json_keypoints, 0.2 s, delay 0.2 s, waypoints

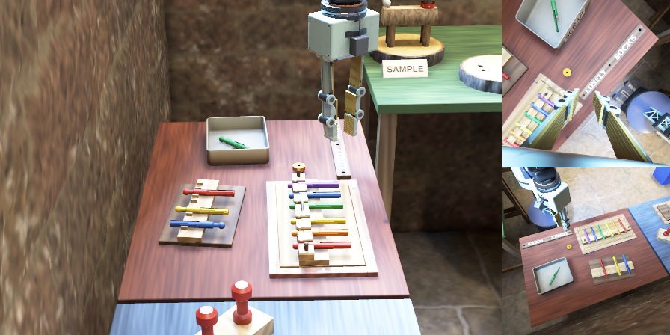R 783 115 108, 0 3 -100, -85 -52 -1, 38. Camera 957 1703 837, 1 -89 -46, -100 0 -2
{"arm": {"points": [783.0, 112.0, 227.9, 807.7, 130.3, 108.3, 758.0, 99.8, 107.5]}}

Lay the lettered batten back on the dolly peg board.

{"arm": {"points": [776.8, 62.4, 228.1, 804.7, 71.6, 108.2, 748.9, 54.8, 108.1]}}
